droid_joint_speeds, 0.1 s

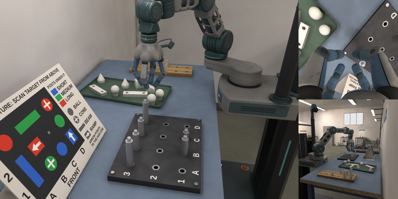R joints 33 -88 32 68 -1 79 -28, 466 286 163, 0 2 -100, 11 99 2, 33, tips 0 -25 158, 26 0 157, 0 26 157, -26 0 158. Torso joints 577. Base. Camera 296 1174 571, 16 -87 -47, -98 -19 0

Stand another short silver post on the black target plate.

[0.66, -0.31, -0.41, 0.68, 0.08, -0.25, 0.15, 0.79, 0.000, 0.000, 0.000, 0.000, 0.000, 0.000, 0.000, 0.000, 0.000, 0.000, 0.000, 0.000, 0.000, 0.000, 0.000, 0.00]
